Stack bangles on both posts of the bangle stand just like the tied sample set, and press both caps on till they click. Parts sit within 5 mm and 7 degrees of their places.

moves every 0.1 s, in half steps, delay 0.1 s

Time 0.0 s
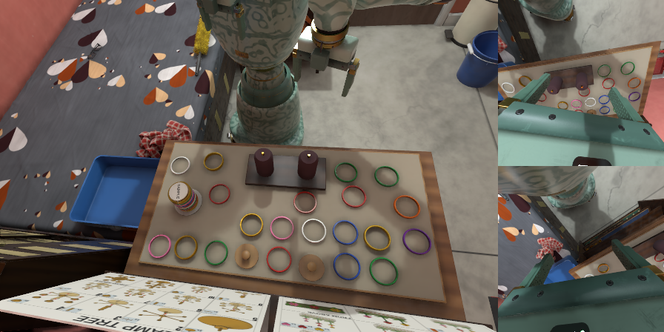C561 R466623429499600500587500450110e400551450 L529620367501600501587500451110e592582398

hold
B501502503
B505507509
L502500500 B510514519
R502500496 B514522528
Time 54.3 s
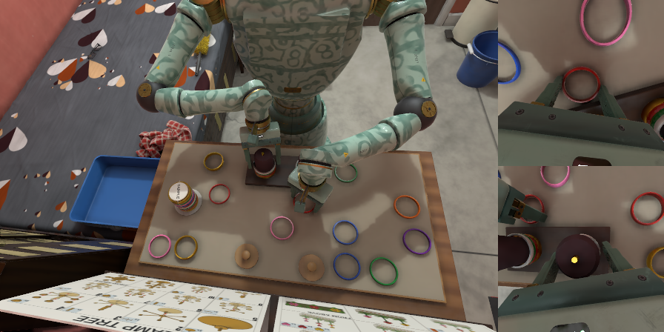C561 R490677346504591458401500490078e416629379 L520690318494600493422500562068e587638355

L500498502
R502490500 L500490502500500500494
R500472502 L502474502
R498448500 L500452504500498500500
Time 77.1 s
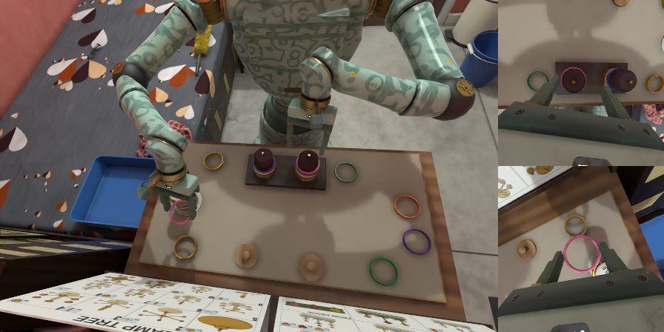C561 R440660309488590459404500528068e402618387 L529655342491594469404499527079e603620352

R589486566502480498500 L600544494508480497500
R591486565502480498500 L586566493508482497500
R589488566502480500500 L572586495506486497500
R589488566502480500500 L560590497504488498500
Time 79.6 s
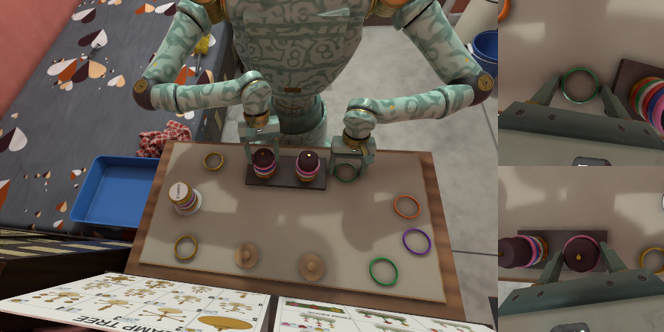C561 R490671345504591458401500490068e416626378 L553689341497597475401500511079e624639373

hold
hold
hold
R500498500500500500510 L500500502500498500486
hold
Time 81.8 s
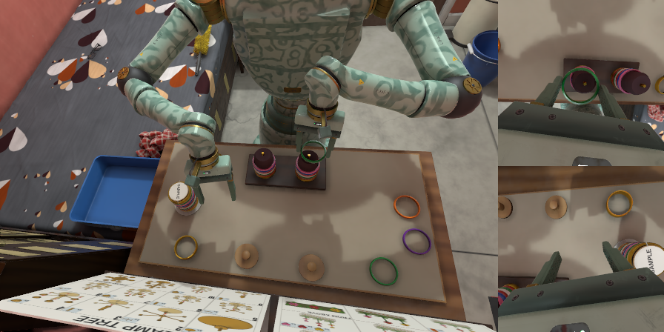C561 R454666309503591459400500494078e406623385 L524657341493597476405500530068e597621351

R426528425498502500500 L496506502
R426530425498504500500
R426532427
R438538437
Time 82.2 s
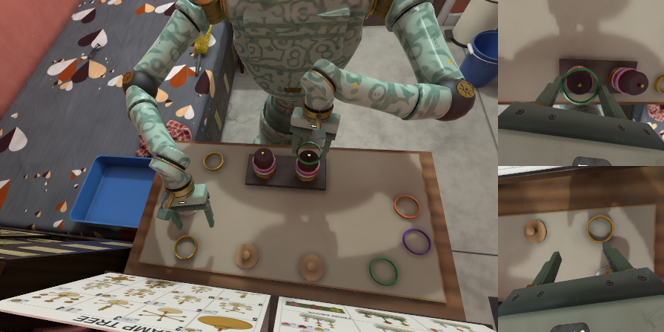C561 R439672293502591459400501495078e411624381 L523658342492597476405500531068e597622351

R456546457498502502500
R477548477
R491538491
R500522498
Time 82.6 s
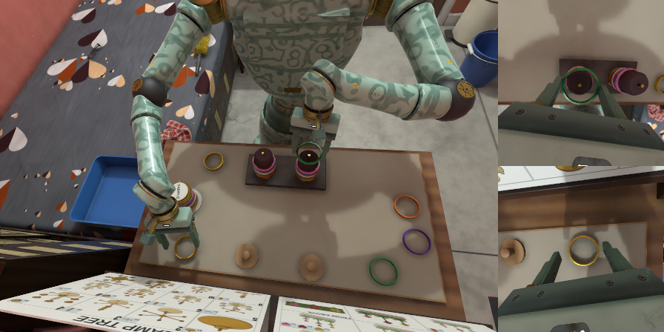C561 R431681285502591459400500496078e416627378 L523658342492597476405500531068e597622351

R502508502498500500500
hold
hold
hold
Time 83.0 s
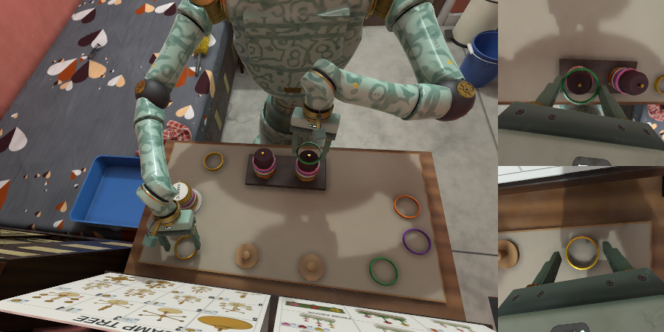C561 R431683285502591458400500496078e416628379 L523658342492597476405500531068e597622351

R500506502 L502510502
R500510502 L502522502
R502516502 L502538502
R502516500 L500546500
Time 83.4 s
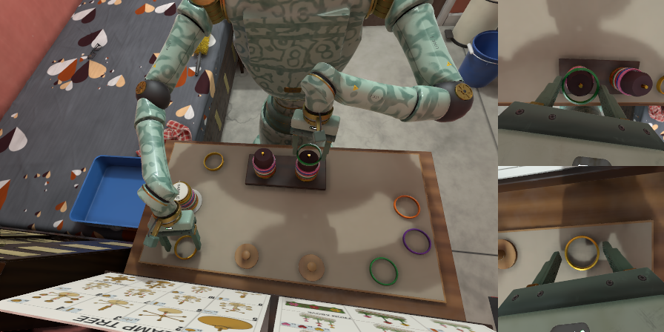C561 R431686285502591458400500496078e417629379 L523664342492597476405500531068e597626352

R500516500 L500544500
R500510500 L500534500498502500500
R500506502 L500520502
L500510502
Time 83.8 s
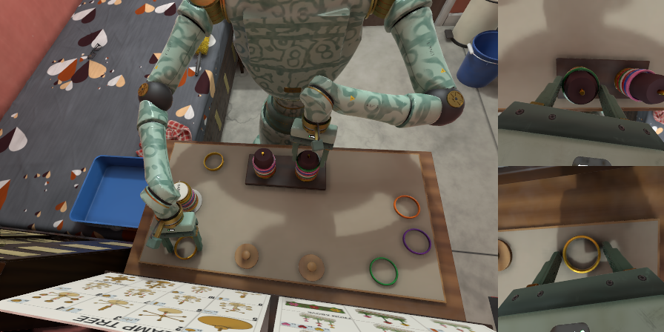C561 R431688285502591458400500496078e418630379 L523670342492597475405500532068e598632355

hold
R500500500
hold
R500500502500500500486 L500500500500500500510
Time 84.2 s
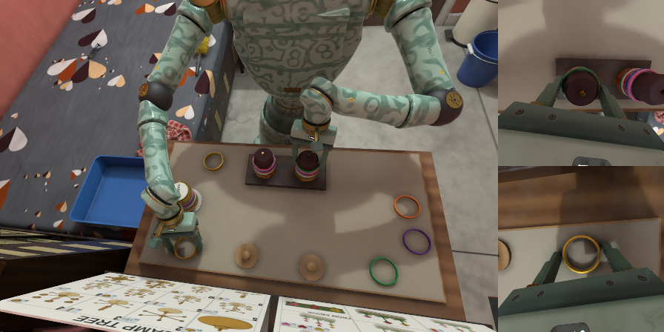C561 R431688285502591458400500496078e418630379 L523671342492597475405500532068e598632355

R500498502
hold
L500498502
R502490502 L502488502
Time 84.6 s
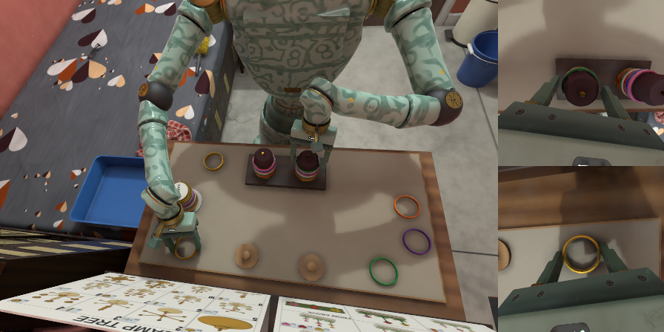C561 R431688285502591458400500496068e418630379 L523671342492597475405500531078e598632355

R507474505500500500495 L502472502
R522460515 L503452496
R546458529500496500500 L510434485e506456485
R565462540500494500500 L523440461498498502500
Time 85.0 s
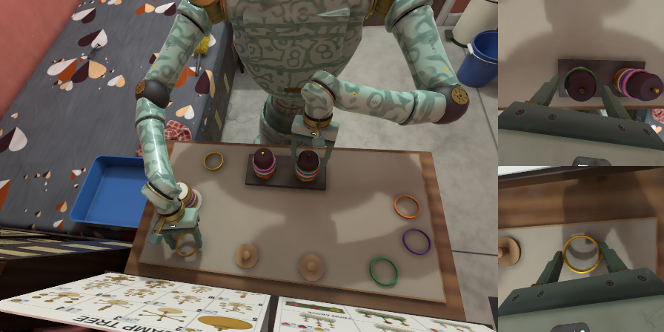C561 R435682288502591458400500495068e414628380 L524662340492597475405500532078e598626352

R583468550500492500500 L540466433496496502500
R590472555502492500500 L550494415494498501500
R592472557502492500500 L553514409492498501500
R591472555502492500500 L553524409492498501500
